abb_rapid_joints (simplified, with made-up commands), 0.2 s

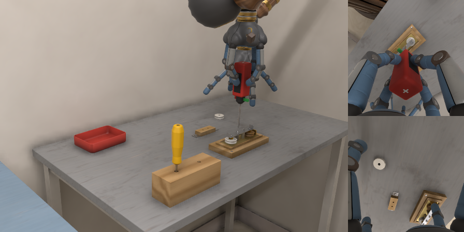R joints 107 97 -136 117 72 -46 -91, 268 -650 119, 0 0 -100, -26 96 0, 195, tips 0 -110 179, 146 0 158, 0 109 179, -146 0 158. L joints -25 66 -83 91 66 -96 -22, 312 -371 246, -1 0 -100, 71 71 -1, 35, tips 0 27 178, 27 0 178, 0 -28 179, -28 0 179. Torso joints 516. Base. Camera 496 803 519, 2 -95 -32, -100 -3 2
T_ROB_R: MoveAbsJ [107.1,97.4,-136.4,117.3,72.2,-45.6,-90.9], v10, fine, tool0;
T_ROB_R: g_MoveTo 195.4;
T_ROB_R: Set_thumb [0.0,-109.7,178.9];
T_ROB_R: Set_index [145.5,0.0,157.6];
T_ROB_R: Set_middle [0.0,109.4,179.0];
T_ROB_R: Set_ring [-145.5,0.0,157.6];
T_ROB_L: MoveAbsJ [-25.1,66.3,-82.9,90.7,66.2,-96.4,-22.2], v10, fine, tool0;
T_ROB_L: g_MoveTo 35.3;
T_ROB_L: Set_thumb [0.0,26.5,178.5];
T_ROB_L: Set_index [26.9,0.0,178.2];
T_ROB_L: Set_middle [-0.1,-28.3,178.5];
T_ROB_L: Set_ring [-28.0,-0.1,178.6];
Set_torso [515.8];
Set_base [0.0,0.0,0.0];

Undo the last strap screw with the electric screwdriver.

T_ROB_R: MoveAbsJ [107.1,97.5,-136.3,117.4,72.2,-45.6,-90.9], v10, fine, tool0;
T_ROB_R: Set_thumb [0.0,-109.6,178.9];
T_ROB_R: Set_index [145.3,0.0,157.7];
T_ROB_R: Set_ring [-145.3,0.0,157.7];
T_ROB_L: MoveAbsJ [-21.8,66.6,-84.0,93.8,67.0,-96.9,-22.2], v150, fine, tool0;
T_ROB_L: g_MoveTo 20.3;
T_ROB_L: Set_thumb [-1.0,4.5,166.5];
T_ROB_L: Set_index [-3.1,0.0,160.2];
T_ROB_L: Set_middle [-0.3,3.5,160.6];
T_ROB_L: Set_ring [4.8,0.0,158.8];
Set_torso [514.7];
Set_base [-0.2,-0.1,0.0];
